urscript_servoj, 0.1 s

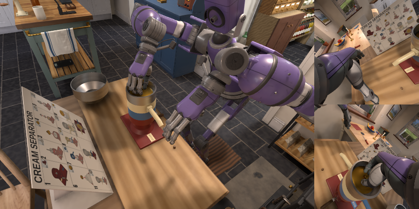R joints 144 27 -91 102 81 -68 50, 539 28 250, 4 1 -100, 87 50 4, 23, tips 15 28 125, 21 66 125, 4 66 125, -13 66 122. L joints 147 66 -88 113 80 -85 51, 522 266 265, 0 0 -100, -100 -7 0, 96, tips 15 26 115, 21 -119 116, 4 -120 117, -12 -120 113. Torso joints 337. Base. Camera 788 495 667, -41 -60 -69, -84 54 4
servoj([2.5156, 0.4758, -1.5817, 1.7864, 1.4152, -1.1955, 0.8779]) # right
rq_move(194) # right
set_thumb([0.015, 0.028, 0.125]) # right
set_index([0.021, 0.066, 0.125]) # right
set_middle([0.004, 0.066, 0.125]) # right
set_ring([-0.013, 0.066, 0.122]) # right
servoj([2.5584, 1.1475, -1.5402, 1.9719, 1.3885, -1.4779, 0.8964]) # left
rq_move(0) # left
set_thumb([0.015, 0.026, 0.115]) # left
set_index([0.021, -0.119, 0.116]) # left
set_middle([0.004, -0.120, 0.117]) # left
set_ring([-0.012, -0.120, 0.113]) # left
set_torso([0.337])
set_base([0.000, 0.000, 0.0000])

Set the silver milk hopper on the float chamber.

servoj([2.5688, 0.4667, -1.5702, 1.7429, 1.4830, -1.2169, 0.8378]) # right
rq_move(186) # right
set_thumb([0.015, 0.025, 0.124]) # right
set_index([0.021, 0.069, 0.125]) # right
set_middle([0.004, 0.068, 0.125]) # right
set_ring([-0.013, 0.069, 0.122]) # right
servoj([2.5584, 1.1481, -1.5401, 1.9728, 1.3884, -1.4780, 0.8968]) # left
set_thumb([0.015, 0.025, 0.116]) # left
set_index([0.021, -0.120, 0.115]) # left
set_ring([-0.012, -0.121, 0.114]) # left
